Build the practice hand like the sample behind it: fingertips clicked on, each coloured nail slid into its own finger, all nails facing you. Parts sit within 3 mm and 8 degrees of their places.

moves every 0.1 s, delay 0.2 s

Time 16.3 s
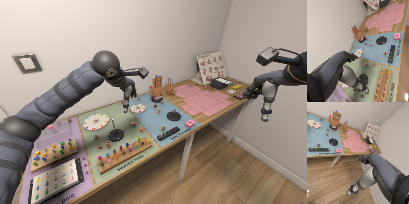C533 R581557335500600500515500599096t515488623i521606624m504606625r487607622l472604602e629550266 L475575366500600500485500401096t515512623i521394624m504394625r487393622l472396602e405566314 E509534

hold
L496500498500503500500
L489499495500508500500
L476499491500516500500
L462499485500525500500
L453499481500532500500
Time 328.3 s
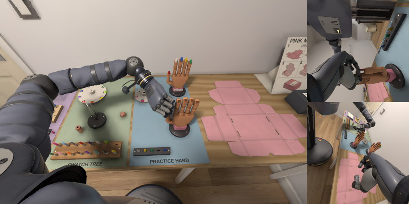C549 R629568293500600500408500540014t517526606i517567608m507544574r490540566l479539559e637542213 L518598324579561490499517599000t517463606i519449608m506457571r490460564l478461557e410571325 E519550

L500504500e501498501
L500502500499500500500
hold
hold
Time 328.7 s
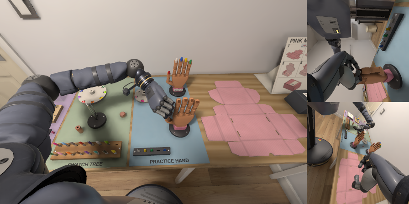C549 R629568293500600500408500540014t517526606i517567608m507544574r490540566l479539559e637542213 L518600324579561490499518598000t517463606i519449608m506457571r490460564l478461557e410571325 E519550

hold
Lt500499500
Lt500499500i500501500
Lt500502500i500498500
Lt500503500i500497500
Lt500505500i499496500
Lt500507501i499490500m500500501r500500501l500500501
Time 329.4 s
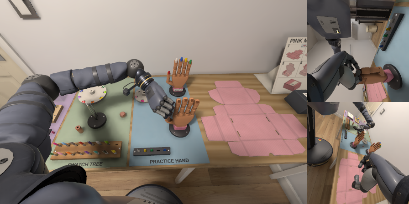C549 R629568293500600500408500540014t517526606i517567608m507544574r490540566l479539559e637542213 L518600324579561489499518598000t517463606i519448609m506457571r490460564l478461557e410571325 E519550

Lt500504500m500500502
Lt500501500r500500502l500500502
Lm500500502
hold
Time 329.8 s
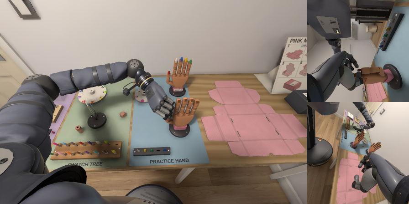C549 R629568293500600500408500540014t517526606i517567608m507544574r490540566l479539559e637542213 L518600324579561489499518598007t517470607i518439608m506457572r490460564l478461558e410571326 E519550

L500499500
L500498500l501500500
L500495499
L499491499
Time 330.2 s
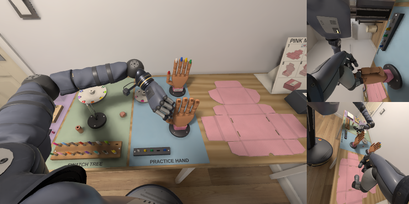C549 R629568293500600500408500540014t517526606i517567608m507544574r490540566l479539559e637542213 L518600324579561489499518598007t517469606i518437608m506457574r490460566l478461560e410571326 E519550

L497490500501500501500
L494493500501500502500
L487496498503500505500
L479499495505500508500
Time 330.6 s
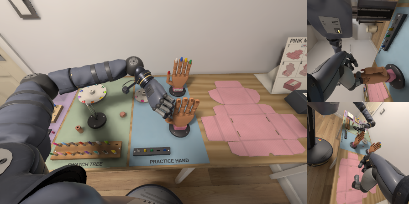C549 R629568293500600500408500540014t517526606i517567608m507544574r490540566l479539559e637542213 L518597324578561490499518598007t517469606i518437608m506457574r490460566l479461559e410570326 E519550

L472503487505500510500
L467509477506500511500
L469513473505500509500e473489483
L475513474504500506500
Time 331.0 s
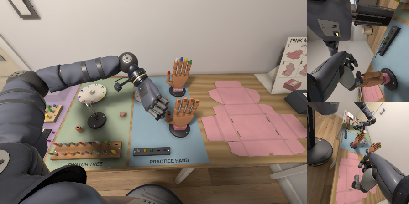C549 R629568293500600500408500540014t517526606i517567608m507544574r490540566l479539559e637542213 L509597321571570494497512599007t517469606i518437608m506457574r490460566l479461559e403566323 E519550

L483511480502500504500
L489508486501500503500
L489509486501500503500
L485513480502500504500
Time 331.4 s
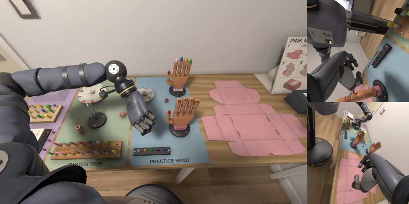C549 R629567293500600500408500540014t517526606i517567608m507544574r490540566l479539559e637542213 L498602311564577499496505600007t517469606i518437608m506457574r490460566l479461559e394562316 E519550

L482520475502500504500
L481527475502500504500
L485532481502500503500
L493533491e498504496
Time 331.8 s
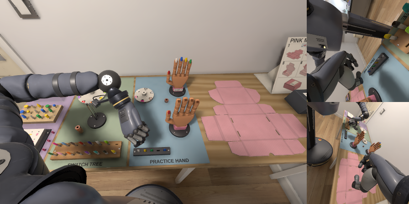C549 R629567293500600500408500540014t517526606i517567608m507544574r490540566l479539559e637542213 L491608302560580501496502600007t517469606i518437608m506457574r490460566l479461559e389562311 E519550

L498529498e501506500
L500520500e504506502
L500512499
L500506500
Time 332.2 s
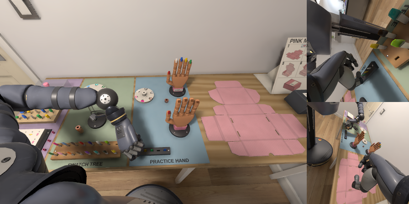C549 R629568293500600500408500540014t517526606i517567608m507544574r490540566l479539559e637542213 L487623297558582502495500600007t517469606i518437608m506457574r490460566l479461559e387565308 E519550

hold
hold
hold
L500500500
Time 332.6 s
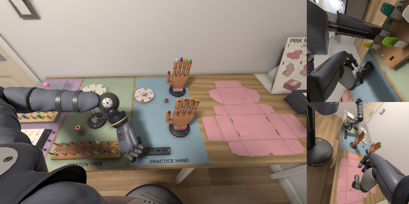C549 R629568293500600500408500540014t517526606i517567608m507544574r490540566l479539559e637542213 L487626297558582502496500600007t517469606i518437608m506457574r490460566l479461559e387566308 E519550

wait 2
L500505501
L500511501500500501500
L500513500
L500511500
L499506500
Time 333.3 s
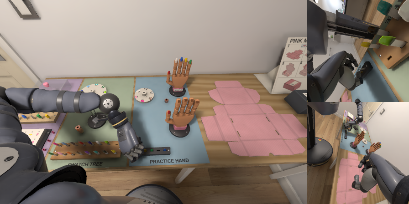C549 R629568293500600500408500540014t517526606i517567608m507544574r490540566l479539559e637542213 L488629298557582502495500600007t517469606i518437608m506457574r490460566l479461559e388567309 E519550

L499502500
hold
Lt500496500i500505499
Lt500495500
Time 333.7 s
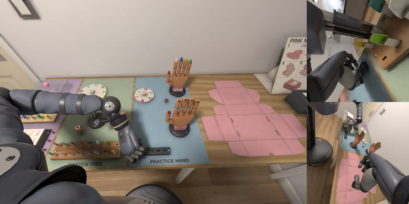C549 R629568293500600500408500540014t517526606i517567608m507544574r490540566l479539559e637542213 L487631298557582502496500600007t517469606i518437608m506457574r490460566l479461559e388568309 E519550

Li500505500
Li500505500
Li500505500
Lt501499500i501505500
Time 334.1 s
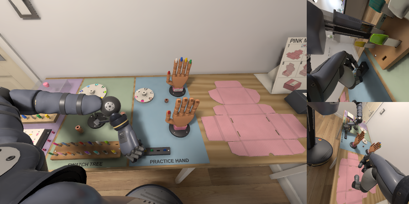C549 R629568293500600500408500540014t517526606i517567608m507544574r490540566l479539559e637542213 L487631298557582503496500600000t517465606i518442608m506457574r490460566l479461559e388568309 E519550

Lt501498500i501505500
Lt500497500
Lt500497500i500501500
Lt500500499i500501499m500500499
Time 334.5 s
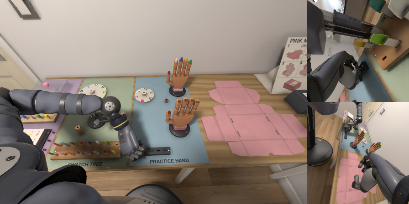C549 R629568293500600500408500540014t517526606i517567608m507544574r490540566l479539559e637542213 L487631298557582502496500600000t518463607i519448609m506457574r490460566l479461559e388568309 E519550

Lr500500499l500500499
Lm500500498r500500498l500500498
hold
hold
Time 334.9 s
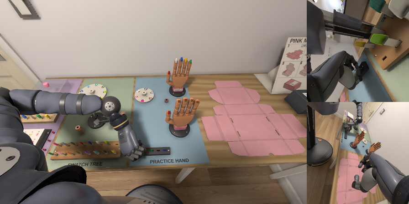C549 R629568293500600500408500540014t517526606i517567608m507544574r490540566l479539559e637542213 L487631298557582503496500600000t518463606i519448608m507457573r490460565l479461559e388568309 E519550

L500497500m500500499
L500494500
L500492500t500499500
L500491500
